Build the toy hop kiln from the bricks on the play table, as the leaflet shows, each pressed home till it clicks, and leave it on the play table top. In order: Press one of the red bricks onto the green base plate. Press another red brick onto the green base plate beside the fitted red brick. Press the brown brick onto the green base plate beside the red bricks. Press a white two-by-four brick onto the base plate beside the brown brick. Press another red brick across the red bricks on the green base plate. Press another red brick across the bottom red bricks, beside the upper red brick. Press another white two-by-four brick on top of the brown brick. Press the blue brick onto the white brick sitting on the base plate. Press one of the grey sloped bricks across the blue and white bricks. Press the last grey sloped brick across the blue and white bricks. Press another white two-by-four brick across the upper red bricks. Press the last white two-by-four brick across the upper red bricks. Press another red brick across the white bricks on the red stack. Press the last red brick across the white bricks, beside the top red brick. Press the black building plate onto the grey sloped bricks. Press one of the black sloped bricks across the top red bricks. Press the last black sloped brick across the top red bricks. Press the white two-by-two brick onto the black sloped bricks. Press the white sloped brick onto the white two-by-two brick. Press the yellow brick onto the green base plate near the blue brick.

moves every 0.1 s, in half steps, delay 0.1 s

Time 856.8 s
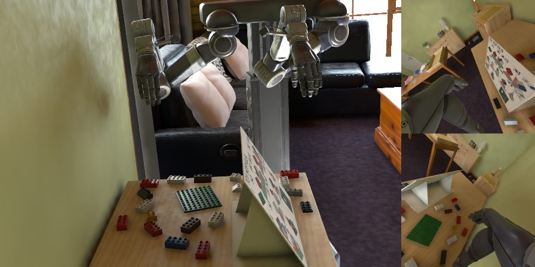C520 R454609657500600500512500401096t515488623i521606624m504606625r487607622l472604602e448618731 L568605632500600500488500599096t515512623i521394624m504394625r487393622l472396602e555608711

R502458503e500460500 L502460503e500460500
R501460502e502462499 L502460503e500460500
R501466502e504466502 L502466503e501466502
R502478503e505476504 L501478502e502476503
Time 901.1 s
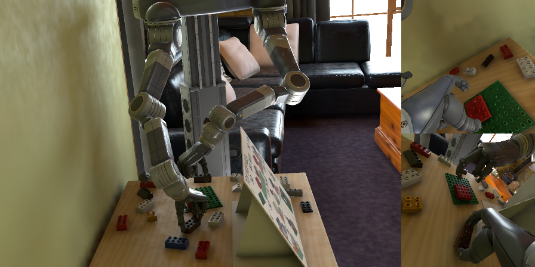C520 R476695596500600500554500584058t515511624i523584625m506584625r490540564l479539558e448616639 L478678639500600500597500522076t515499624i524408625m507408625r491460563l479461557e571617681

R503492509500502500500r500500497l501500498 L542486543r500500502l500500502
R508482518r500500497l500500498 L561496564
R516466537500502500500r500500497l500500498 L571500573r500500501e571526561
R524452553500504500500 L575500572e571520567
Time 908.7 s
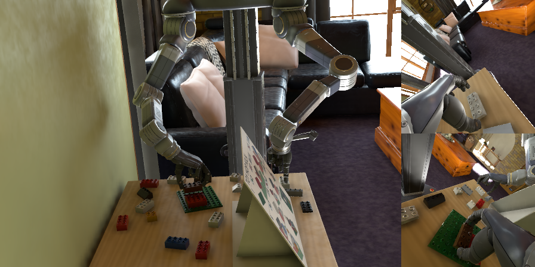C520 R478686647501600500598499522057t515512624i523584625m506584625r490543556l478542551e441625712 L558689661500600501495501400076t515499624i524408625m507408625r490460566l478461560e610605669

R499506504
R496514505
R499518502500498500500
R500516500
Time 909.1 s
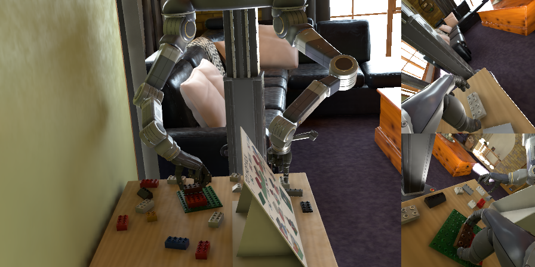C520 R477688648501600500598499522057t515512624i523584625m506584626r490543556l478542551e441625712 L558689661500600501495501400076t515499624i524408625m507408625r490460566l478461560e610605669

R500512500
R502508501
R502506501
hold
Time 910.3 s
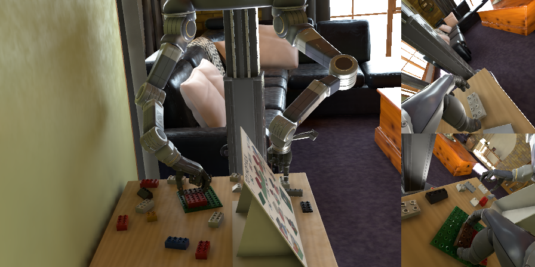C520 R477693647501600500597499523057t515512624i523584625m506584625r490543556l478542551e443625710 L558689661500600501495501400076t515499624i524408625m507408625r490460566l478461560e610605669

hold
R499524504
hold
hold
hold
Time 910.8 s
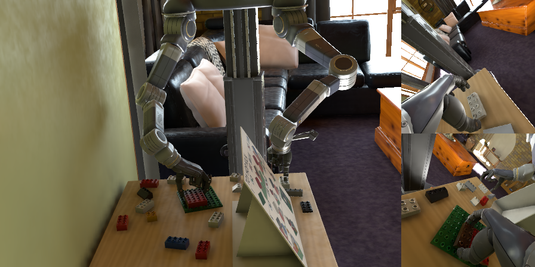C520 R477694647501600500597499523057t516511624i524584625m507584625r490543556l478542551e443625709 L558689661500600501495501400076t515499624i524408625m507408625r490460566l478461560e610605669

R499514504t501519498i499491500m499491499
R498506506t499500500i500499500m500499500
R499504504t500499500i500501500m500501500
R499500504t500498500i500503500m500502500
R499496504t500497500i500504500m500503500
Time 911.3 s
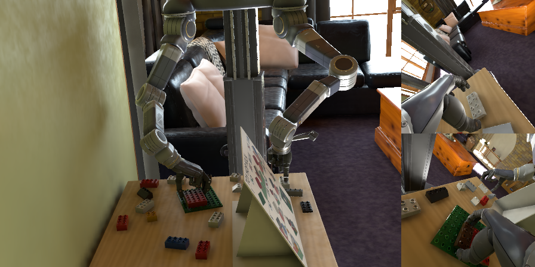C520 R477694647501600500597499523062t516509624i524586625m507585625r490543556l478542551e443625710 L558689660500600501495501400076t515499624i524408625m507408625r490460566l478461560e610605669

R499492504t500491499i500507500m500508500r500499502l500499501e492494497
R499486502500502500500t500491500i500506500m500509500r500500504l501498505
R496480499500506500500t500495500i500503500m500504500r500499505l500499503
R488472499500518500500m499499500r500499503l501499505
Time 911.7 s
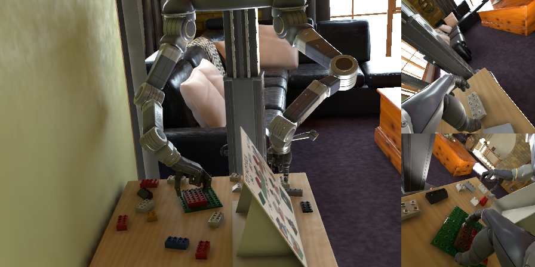C520 R477692647501600501598499522078t515500624i524593625m507594625r490543559l478540554e442625710 L558689661500600501495501400076t515499624i524408625m507408625r490460566l478461560e610605669

R481466496500534500500t500501500r500497504l501499504
R470474493500550500500
R463488490500562500500r500499503l500500502
R459498488500570500500r500500502l500500501
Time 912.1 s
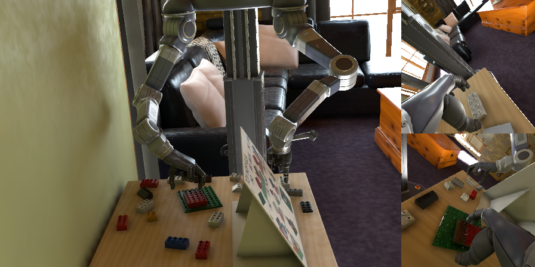C520 R472687645501600500600499491077t515501624i524593625m506592625r490540564l479539558e439627718 L558689661500600501495501400076t515499624i524408625m507408625r490460566l478461560e610605669

R458500487500572500500
R457500488499572502500r500500501e514524552
R457500488499572502500e519522549
R459498488500572500500e527522542
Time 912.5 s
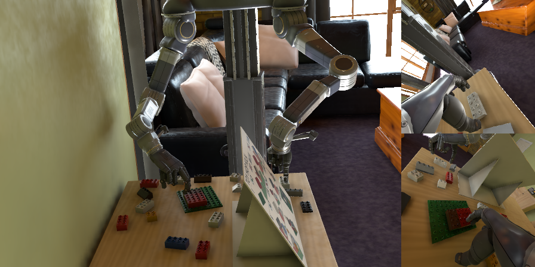C520 R463687643501600500584500446077t515501624i524593625m506592625r490540565l479539559e441633730 L558689661500600501495501400076t515499624i524408625m507408625r490460566l478461560e610605669

R459498488500574500500
R458500487500574500500
R458500487500572500500
R457498488499572502500
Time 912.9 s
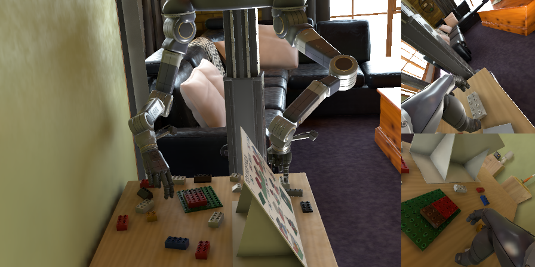C520 R453687639501600500536500407077t515501624i524593625m506592625r490540565l479539559e448638738 L558689661500600501495501400076t515499624i524408625m507408625r490460566l478461560e610605669

R458498489499572502500
R459498488500572500500
R461500486500570500500
R464504488502562501500
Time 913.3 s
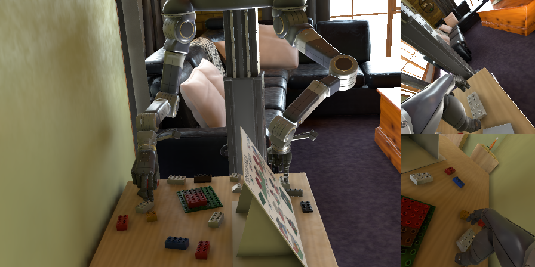C520 R443686636501600499481500402077t515501624i524593625m506592625r490540565l479539559e455640740 L558689661500600501495501400076t515499624i524408625m507408625r490460566l478461560e610605669

R471506492500550503500
R484508495499532502500
R493512500500516500500
R496508502500506500500
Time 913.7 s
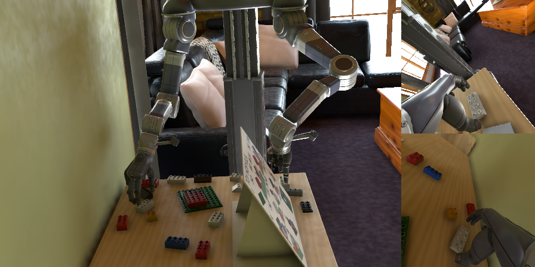C520 R438688634500600500451500413077t515501624i524593625m506592625r490540565l479539559e455640736 L558689661500600501495501400076t515499624i524408625m507408625r490460566l478461560e610605669

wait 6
R502498501
hold
hold
hold
R502504501
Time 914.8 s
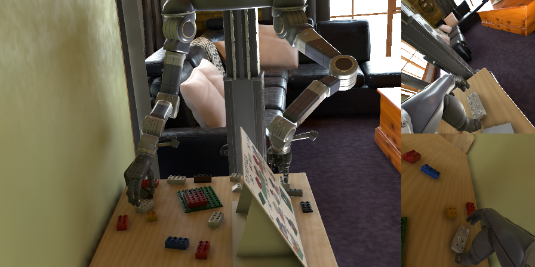C520 R438689634500600500450500413077t515501624i524593625m506592625r490540565l479539559e455640736 L558689661500600501495501400076t515499624i524408625m507408625r490460566l478461560e610605669

R500510503500502500500
R500520503
R500526503t500506500i500495500m500496500
R500522503i500494500m500495500
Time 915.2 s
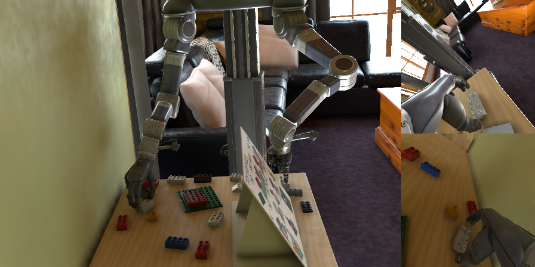C520 R438692634500600500449500414076t515501624i524593625m506592625r490540565l479539559e456640736 L558689661500600501495501400076t515499624i524408625m507408625r490460566l478461560e610605669

R502512501t500506500i500494500m500495500
R500504500t500506500i500494500m500495500
R499500502t500506500i500494500m500495500
Rt500501500i500494500m500495500
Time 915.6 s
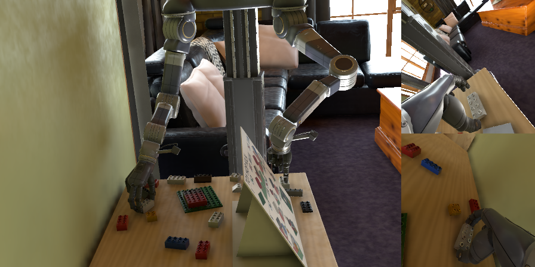C520 R438695634500600500449500414062t515508624i524585625m506585625r490540565l479539559e456640736 L558689661500600501495501400076t515499624i524408625m507408625r490460566l478461560e610605669

Rt500507500i500497500m500498500
Rt501521498i499492500m500493499r500501498l500500498
Rt502535494i498486499m500487498r500500497
Rt502536493i498483498m500484497r500500497l501500497
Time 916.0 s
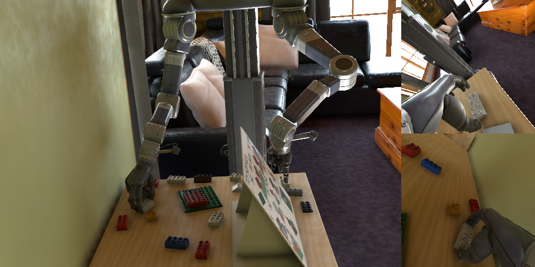C520 R438695634500600500449500414059t515510624i524584625m506584625r490540564l478539558e456640736 L558689661500600501495501400076t515499624i524408625m507408625r490460566l478461560e610605669

R500498503t502536492i499480497m500482496r500500497
R506492505500504500500r500500497l501501498
R513482509500510500500r500500497l500501498
R533462522500520500500t503536492r500500497l500500498e510504507
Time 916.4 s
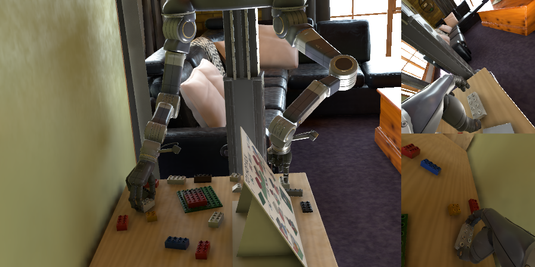C520 R439694634500600500447500415058t515511624i524583625m506584625r490540561l479540555e456640736 L558689661500600501495501400076t515499624i524408625m507408625r490460566l478461560e610605669

R555444533500534500500r500501497l500500498
R577444544500546500500
R591454552500554500500t504536492l500501498
R594472554502558501500
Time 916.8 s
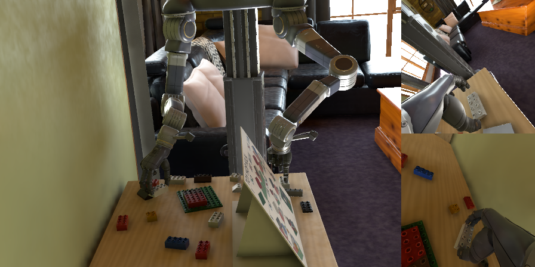C520 R450684641500600499429500429058t515511625i524583625m507584625r490541558l479540553e461642738 L558689661500600501495501400076t515499624i524408625m507408625r490460566l478461560e610605669

R589488551502556501500r500501499
R575498543500546500500
R560504536501538498500
R543516526501528498500r499501499l500501499
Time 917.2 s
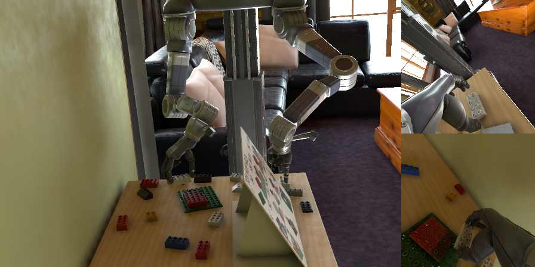C520 R470681652500600499406499466058t516511625i524583625m507584625r490542557l478541551e464641734 L558689661500600501495501400076t515499624i524408625m507408625r490460566l478461560e610605669

R527526517503518500500
R515524511
R506516505500504500500
R502508504
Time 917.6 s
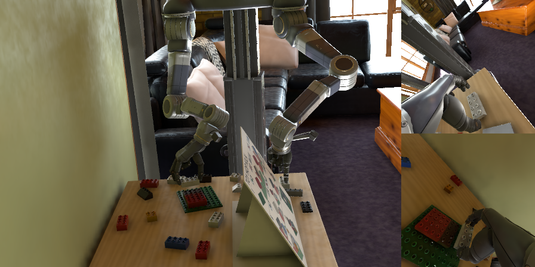C520 R475686655500600500403500478058t516511625i524583625m507584625r490542556l478542551e465641731 L558689661500600501495501400076t515499624i524408625m507408625r490460566l478461560e610605669

R499502502
hold
hold
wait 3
R499508502
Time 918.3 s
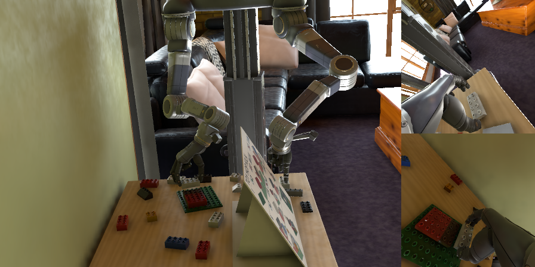C520 R476687655500600500402500478058t516511625i524583625m507584625r490542556l478542551e465641730 L558689661500600501495501400076t515499624i524408625m507408625r490460566l478461560e610605669

R500516500500502500500
R501520498
R501518498
R500514500
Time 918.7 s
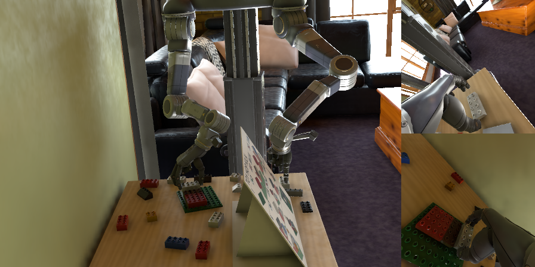C520 R476690655500600500402500479058t516511625i524583625m507584625r490542556l478542551e466641730 L558689661500600501495501400076t515499624i524408625m507408625r490460566l478461560e610605669

R499510502
hold
R500502503
R502502501
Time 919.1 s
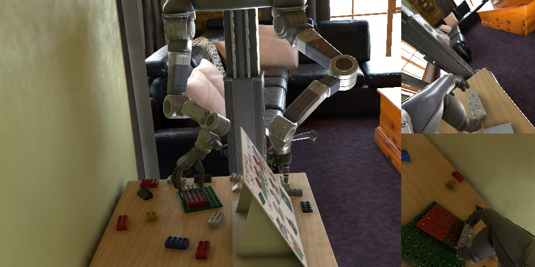C520 R476692654500600500402500479058t516511625i524583625m507584625r490542556l478542551e466641730 L558689661500600501495501400076t515499624i524408625m507408625r490460566l478461560e610605669

R502502501
R500506503
R499510502
R498516503
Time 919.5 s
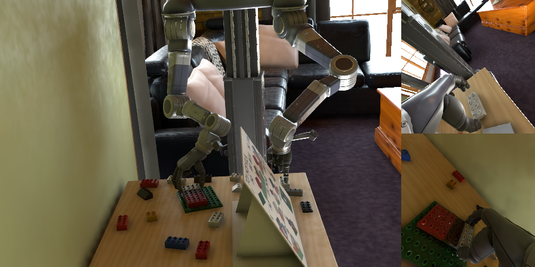C520 R476693654500600500402500479057t516511625i524583625m506583625r490542556l478542551e466641730 L558689661500600501495501400076t515499624i524408625m507408625r490460566l478461560e610605669

R498524503
R499528504
R499530504
hold
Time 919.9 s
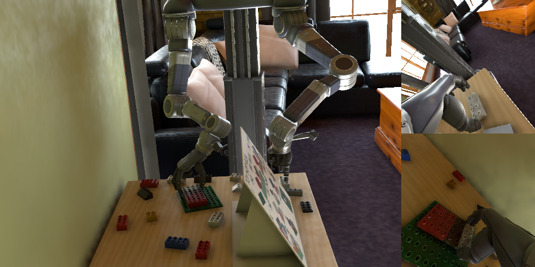C520 R476694654499600499402499479057t515510624i524582625m506583624r490542556l478542551e466640729 L558689661499600501495501400076t515499624i524408625m507408625r490460566l478461560e610605669

hold
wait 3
R499526504
R499528504
R501528506
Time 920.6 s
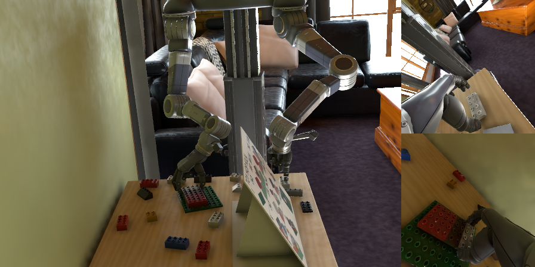C520 R476694654499600499402499479057t515510624i524582625m506582624r490542556l478542551e466640729 L558689661499600501495501400076t515499624i524408625m507408625r490460566l478461560e610605669

R501530506
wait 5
R500520507t501519498i499491500m500492499
R500510507t501500500i500499500m500499500
R501506506t500498500i500501500m500501500
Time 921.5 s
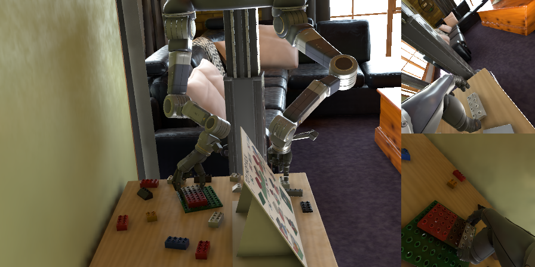C520 R476694654500600499402500479058t515510624i524582625m506583624r490542556l478542551e466641729 L558689661499600501495501400076t515499624i524408625m507408625r490460566l478461560e610605669

R501500506t500498500i500502500m500502500
R501498506t500497500i500503500m500503500
R499494504t500492500i500507500m500508501r500499502l500499501
R500488503i500508500m500508501r500498506l501497503
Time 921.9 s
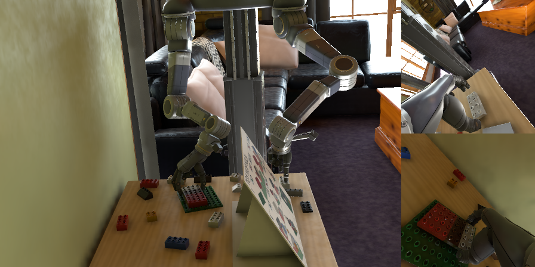C520 R476694654500600500402500479064t515507624i524585625m506585624r490542556l478542551e466641730 L558689660500600501495501400076t515499624i524408625m507408625r490460566l478461560e610605669

R499484502t500496500i500505500m500504500r500499505l500499504
R499476502m500501500l500499503
R499470502t500501500r500500502l501499505
R499474502r500500502e492498494
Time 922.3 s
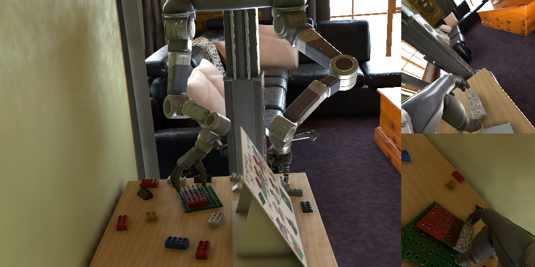C520 R476691654500600500402500479077t514500624i524592625m506592625r490541561l478540555e466641730 L558689661500600501495501400076t515499624i524408625m507408625r490460566l478461560e610605669

R499482502r500500502l501500504
R499490502r500500502l500500502
Rr500500502
Rr500500502
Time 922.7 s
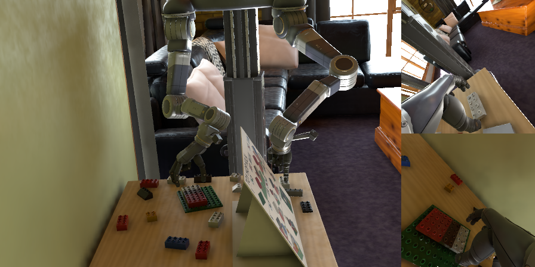C520 R476687655500600500402500479077t514501624i524592625m506593625r490541564l479539559e465640729 L558689661500600501495501400076t515499624i524408625m507408625r490460566l478461560e610605669

hold
Rt501501500
Rt517510502i500509498m500504501r500500501
Rt544532496i501523493m500517500r500498515l500500504
Rt554557479i502536484m499538493r497523547l497508530
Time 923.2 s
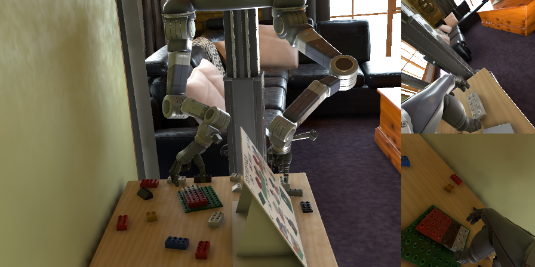C520 R476687654500600500402500479076t526506626i524598624m506596626r490540567l478539560e465640729 L558689661500600501495501400076t515499624i524408625m507408625r490460566l478461560e610605669

Rt536574460i502535479m498546484r493574547l487543544
Rt496572455i501522485m498538479r493603510l478575523
Rt484545470i500510492l485568497
Rt485518488i500506494m500505495r500524487l495534486
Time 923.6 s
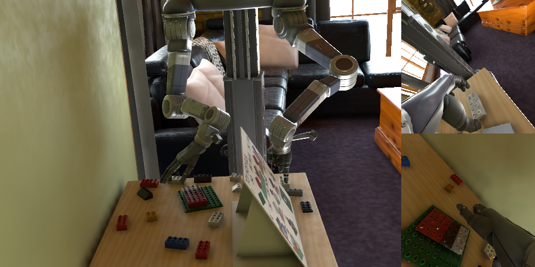C520 R476687654500600500402500479035t569592581i526638603m504648608r483628612l460598603e465640729 L558689661500600501495501400076t515499624i524408625m507408625r490460566l478461560e610605669

Rt497500501i497493506m500493506r500501499l501512491
Rt496488509i491464523m499454521r501474515l501498501
Rt489474512i491431527m500410502r504432511l506462513
Rt478462507i496420512m502410464r507410476l515427495
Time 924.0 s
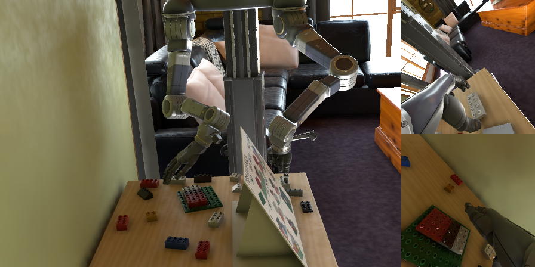C520 R476687654500600500402500479008t557594583i519616619m504617623r483621614l461614594e465640729 L558689661500600501495501400076t515499624i524408625m507408625r490460566l478461560e610605669

Rt469457495i500447501m503448454r506434452l516433466
Rt478470493i501479497r503475456l504464461
Rt487484495i500496499m500497492
Rt495496498m500499494r500500492l503500494
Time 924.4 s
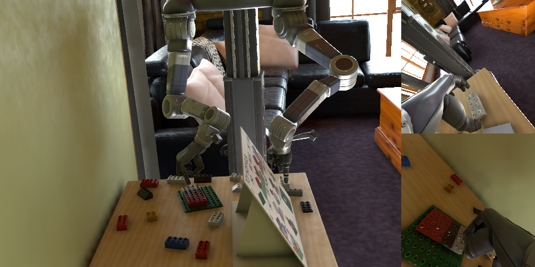C520 R476687654500600500402500479000t526548582i517553626m506544580r490540571l476538566e465640729 L558689661500600501495501400076t515499624i524408625m507408625r490460566l478461560e610605669

Rt496497499i500496499r500500497l502501496
Ri500497499l501501496
R499500504
R500502507
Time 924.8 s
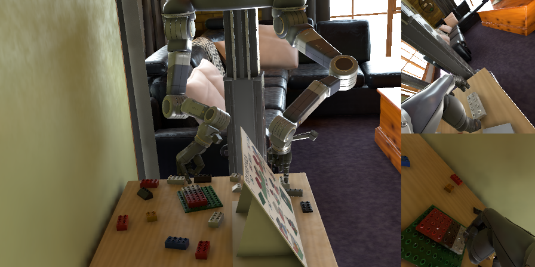C520 R476687654500600500402500479000t521544580i517548625m506543575r490540566l478539560e465640729 L558689661500600501495501400076t515499624i524408625m507408625r490460566l478461560e610605669

R500506507
R498508506
R499508504
R499508504
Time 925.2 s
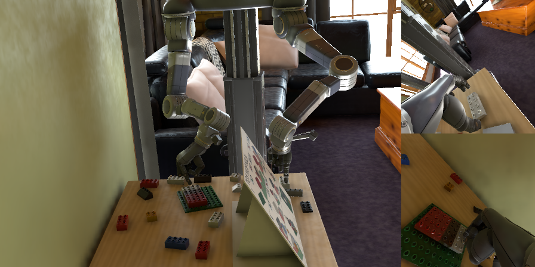C520 R476688655500600500402500479000t521544580i517548624m506543575r490540566l478539560e465641730 L558689661500600501495501400076t515499624i524408625m507408625r490460566l478461560e610605669

R500508503
R499508502
R499508502
R499510502
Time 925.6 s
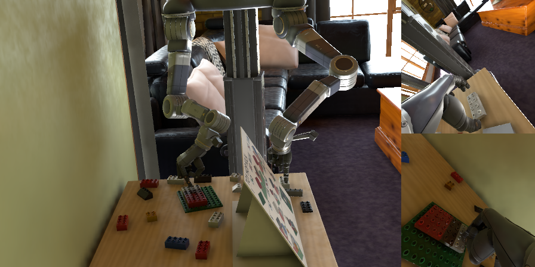C520 R476690656500600500402500479000t521544580i517548624m506543575r490540566l478539560e465641731 L558689661500600501495501400076t515499624i524408625m507408625r490460566l478461560e610605669

R500512503i500498500
R500516503
R500524503i500501500
R503528502
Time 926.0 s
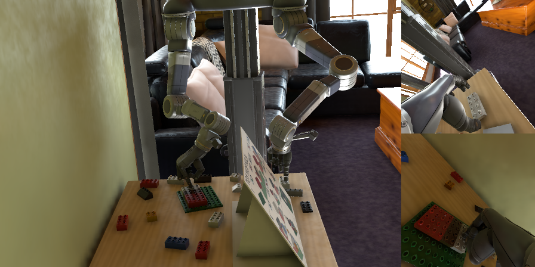C520 R475691655499600499402499480000t521544580i518545623m506543575r490540566l478539560e465641731 L558689661500600501495501400076t515499624i524408625m507408625r490460566l478461560e610605669

R503532502i499505502
Ri499507503
hold
Ri499506502
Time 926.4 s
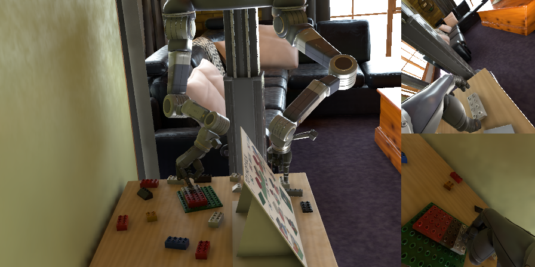C520 R475691655499600498402498480000t521544580i518543623m506543575r490540566l478539560e465641731 L558689661499600500495500400076t515499624i524408625m507408625r490460566l478461560e610605669

Ri499508503
Ri498509503
Ri498510504
R508532503
